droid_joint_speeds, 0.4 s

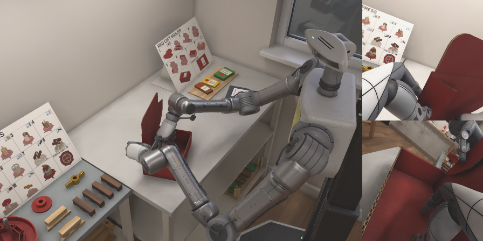R joints 38 20 -34 91 56 -74 -27, 646 -39 18, 1 0 -100, 29 96 1, 26, tips 14 21 134, 16 80 135, 7 47 80, -11 44 72. L joints 27 24 -19 103 45 -55 58, 704 92 148, 6 -81 -58, -100 -7 0, 2, tips 15 -32 134, 19 -52 135, 7 -48 70, -11 -46 62. Torso joints 764. Base. Camera 188 1140 1257, 24 -73 -64, -95 -32 1

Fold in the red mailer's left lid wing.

[0.00, 0.00, 0.00, -0.01, 0.00, 0.00, 0.00, 0.78, 0.000, -0.003, 0.001, 0.002, 0.003, -0.001, 0.000, 0.000, 0.000, 0.000, 0.000, 0.000, -0.06, 0.07, 0.04, 0.06, 0.07, -0.01, -0.03, 0.92, -0.002, 0.014, -0.001, -0.004, -0.024, 0.002, 0.000, 0.001, 0.001, 0.000, 0.001, 0.003, 0.000, 0.000, 0.000, 0.000]
